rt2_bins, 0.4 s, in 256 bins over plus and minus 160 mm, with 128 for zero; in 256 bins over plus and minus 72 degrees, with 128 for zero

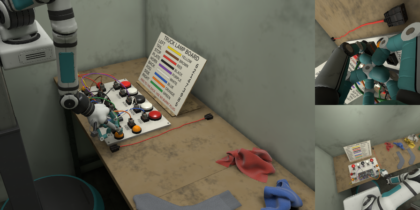R 317 -315 84, 68 -10 -73, -2 99 -15, 15, tips 0 -18 150, 25 -10 108, -4 -5 134, -7 20 145, 20 6 93. Base. Camera -78 -1348 894, 42 73 -54, 87 -49 1

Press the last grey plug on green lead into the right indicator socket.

0 129 178 122 128 127 127 255 128 128 128 128 128 128 128 128 128 128 128 128 128 128 128 128 128 128
